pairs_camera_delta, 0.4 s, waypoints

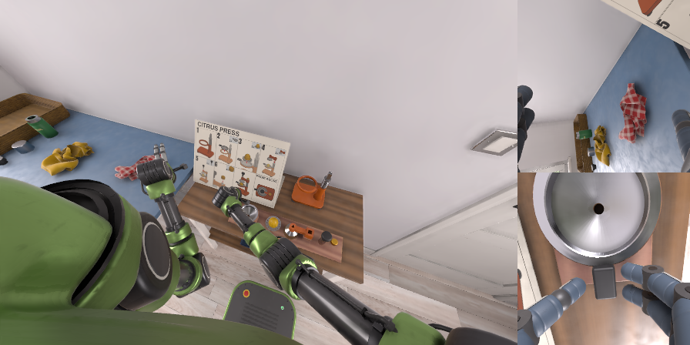R -120 189 929, 0 62 79, -34 74 -58, 33, tips 0 -26 145, 12 25 147, -12 25 147. L -405 -48 761, -39 -46 80, 14 82 55, 126, tips 0 75 145, 12 -74 147, -12 -74 147. Base. Camera 911, 0 -61 -79

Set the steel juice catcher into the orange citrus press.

R: position x=+0 y=+3 z=+3 rotation rx=-0.1 ry=+0.1 rz=+0.5 grip=-1 thumb thumb_x=+0 thumb_y=+2 thumb_z=+0 index index_x=+0 index_y=-2 index_z=+0 middle middle_x=+0 middle_y=-2 middle_z=+0 | L: position x=+1 y=+0 z=-1 rotation rx=-0.1 ry=-0.1 rz=+0.1 | base forward=-1 left=+0 turn_left=+0.0
